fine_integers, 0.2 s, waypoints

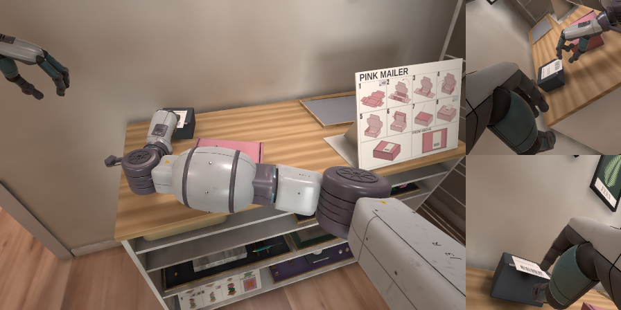R 827 252 87, 76 7 -65, 65 -17 74, 13, tips 21 35 153, 23 81 155, 8 55 93. L 793 569 228, 17 -1 -99, -41 91 -8, 35, tips 21 -30 153, 30 -86 154, 6 -86 154. Base. Head 4 41. Camera 229 6 511, 75 5 -66, 7 -100 0
82706,25218,8652,18697,16206,9277,1277,2132,3458,15297,2328,8093,15477,813,5457,9339,79271,56924,22823,-6334,29091,-698,3541,2146,-3012,15268,2971,-8596,15437,601,-8590,15419,0,0,0,712,7152

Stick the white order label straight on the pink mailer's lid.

84896,25585,8465,18698,16142,9432,1301,2156,3511,15305,2316,8132,15480,805,5449,9342,79294,56952,22791,-6335,29094,-704,3568,2166,-2960,15255,2967,-8573,15436,599,-8626,15421,16,8,3,727,7152
